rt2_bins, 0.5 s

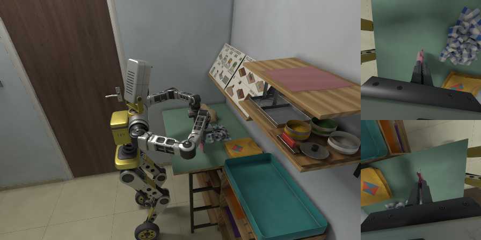R 455 -133 956, -1 0 -100, -100 0 1, 7. L 459 87 957, 0 0 -100, 100 -1 0, 2. Base. Camera 158 -1208 1826, 12 84 -53, 98 -17 -5

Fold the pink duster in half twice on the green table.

0 161 129 114 129 126 128 238 160 127 115 128 128 128 255 128 128 128
